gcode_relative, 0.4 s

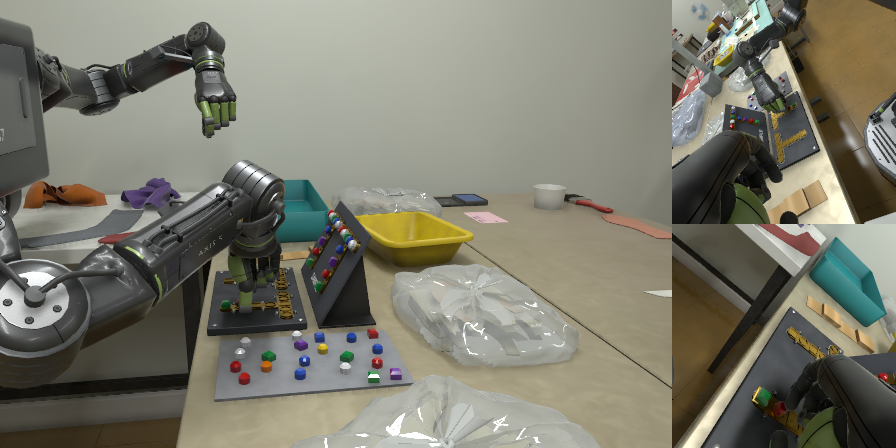R 406 -41 779, 0 2 -100, -2 100 2, 10, tips 18 29 106, 18 64 105, 6 43 74, -10 40 66, -22 39 59. L 341 338 998, 0 0 -100, -17 99 0, 17, tips 17 -25 106, 17 -70 108, 6 -44 74, -10 -40 66, -21 -39 59. Base. Camera 420 -847 1098, 15 96 -23, 99 -15 0

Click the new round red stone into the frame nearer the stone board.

T1 G91 G1 X-0.2 Y0.3 Z-7.0 A0.0 B0.0 C0.0 S11.4
T1 M100 (index) -0.4 0.7 1.1
T2 G91 G1 X-0.8 Y-0.1 Z0.3 A0.0 B0.0 C0.0 S17.4
